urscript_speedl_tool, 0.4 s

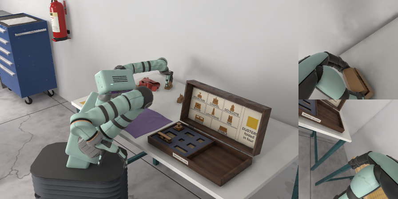R -160 768 1039, 0 100 0, 100 0 -10, 81, tips 13 -10 103, 18 89 104, 3 90 105. L 115 922 2163, 0 100 0, -45 0 -89, 51, tips 13 -6 104, 17 -69 105, 3 -70 105. Base. Camera 953, -1 43 90, 100 3 0

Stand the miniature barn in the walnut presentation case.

speedl(in_tool([0.000, 0.000, 0.000, 0.00, 0.00, 0.00]), a=5) # right
rq_move(0) # right
set_thumb([0.000, 0.000, 0.000]) # right
set_index([0.000, 0.000, 0.000]) # right
set_middle([0.000, 0.000, 0.000]) # right
speedl(in_tool([0.004, 0.011, -0.093, -0.01, 0.00, 0.08]), a=5) # left
rq_move(142) # left
set_thumb([0.000, 0.000, 0.000]) # left
set_index([0.000, 0.000, 0.000]) # left
set_middle([0.000, 0.000, 0.000]) # left
set_base([0.000, 0.000, 0.000])
